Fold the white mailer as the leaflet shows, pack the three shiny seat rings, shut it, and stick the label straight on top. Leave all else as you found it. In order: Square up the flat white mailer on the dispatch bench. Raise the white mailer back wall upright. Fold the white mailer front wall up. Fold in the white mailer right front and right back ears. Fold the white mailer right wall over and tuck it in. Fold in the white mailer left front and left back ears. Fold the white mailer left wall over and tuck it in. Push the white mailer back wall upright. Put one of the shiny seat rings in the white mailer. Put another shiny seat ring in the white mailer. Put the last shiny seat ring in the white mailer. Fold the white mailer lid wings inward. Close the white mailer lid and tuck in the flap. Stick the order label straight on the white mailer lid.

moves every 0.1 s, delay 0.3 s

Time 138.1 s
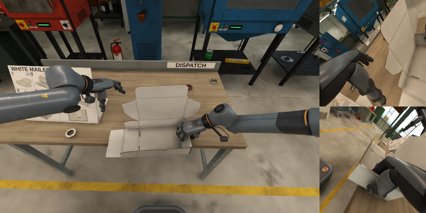C550 R534656327492600500400492501019t517530623i525564624m506566623r486568620e612557283 L448613351505600506445508417096t517513622i529394623m506393625r482393621e378541261 E500550

Rt503524491i499490497r500498500
R502504499499500499500t504525491i499489497m500495499
hold
Rt504527490i499488497m500494499r500497499
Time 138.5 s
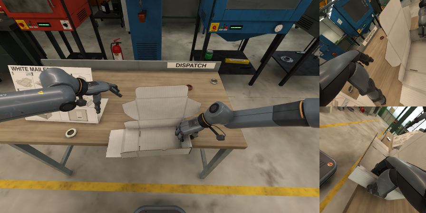C550 R533656328499600501400499501019t517530623i525564624m506566623r486567620e609552288 L444615351505600506440508420096t517513622i529394624m506393625r482393621e377540260 E500550

R502503499500500500500
R503501499500500506500
R503498500499500513500
R504496500499500517500
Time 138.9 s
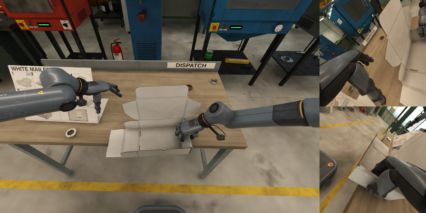C550 R534656327499600500400499501018t517530623i525564624m506566623r486567620e609552288 L444615351505600506440508420096t517513622i529394624m506393625r482393621e378540260 E500550

R505494500500500518500i499486496m500493498
R503495500501501513500
R501497500501501507500t503523491i499483494m500492497
R499499500 L499500500
